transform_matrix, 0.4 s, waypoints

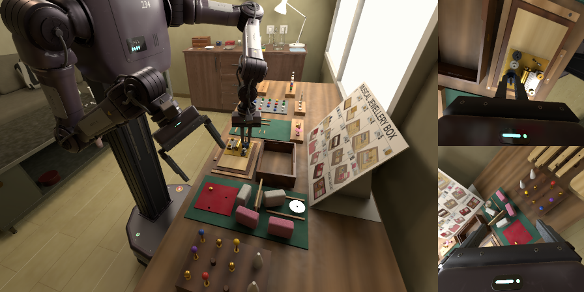R 439 -182 231, 56 7 -82, -36 -88 -32, 110. L 405 167 61, 0 0 -100, -92 -40 0, 15. Base. Camera 674 -489 550, -42 69 -59, 87 49 -5
right matrix: 0.745 -0.359 0.562 0.439 -0.473 -0.878 0.067 -0.182 0.469 -0.316 -0.824 0.231; gripper: 0.110
left matrix: 0.395 -0.919 0.000 0.405 -0.919 -0.395 0.002 0.167 -0.002 0.000 -1.000 0.061; gripper: 0.015
base: 0.000 0.000 0.000

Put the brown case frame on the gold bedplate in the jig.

right matrix: 0.745 -0.359 0.562 0.439 -0.473 -0.878 0.067 -0.182 0.469 -0.316 -0.825 0.230
left matrix: 0.395 -0.919 0.000 0.405 -0.919 -0.395 0.001 0.167 -0.001 -0.001 -1.000 0.079
